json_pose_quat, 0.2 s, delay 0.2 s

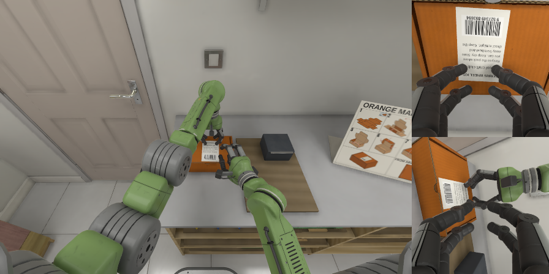R 504 -78 1036, 89 30 -35, 40 -13 91, 21, tips 18 -18 146, 18 18 147, -18 19 147, -18 -19 146. L 639 -23 956, -1 0 -100, 1 100 0, 36, tips 18 24 148, 18 -28 149, -18 -21 147, -18 21 146. Base. Head 0 48. Camera 115 -2 1562, 66 0 -75, 0 -100 0
{"right": {"position": [0.504, -0.078, 1.036], "rotation": [0.273, 0.559, 0.601, 0.502], "gripper": 0.021, "thumb": [0.018, -0.018, 0.146], "index": [0.018, 0.018, 0.147], "middle": [-0.018, 0.019, 0.147], "ring": [-0.018, -0.019, 0.146]}, "left": {"position": [0.639, -0.023, 0.956], "rotation": [0.003, -0.005, -1.000, 0.002], "gripper": 0.036, "thumb": [0.018, 0.024, 0.148], "index": [0.018, -0.028, 0.149], "middle": [-0.018, -0.021, 0.147], "ring": [-0.018, 0.021, 0.146]}, "base": [0.000, 0.000, 0.000], "head": [-0.002, 0.839]}

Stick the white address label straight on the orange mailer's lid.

{"right": {"position": [0.501, -0.077, 1.037], "rotation": [0.273, 0.559, 0.600, 0.502]}, "left": {"position": [0.600, -0.022, 0.942], "rotation": [0.008, -0.004, -1.000, 0.002], "gripper": 0.027, "thumb": [0.018, 0.022, 0.148], "index": [0.018, -0.022, 0.147], "middle": [-0.018, -0.020, 0.147], "ring": [-0.018, 0.022, 0.146]}}
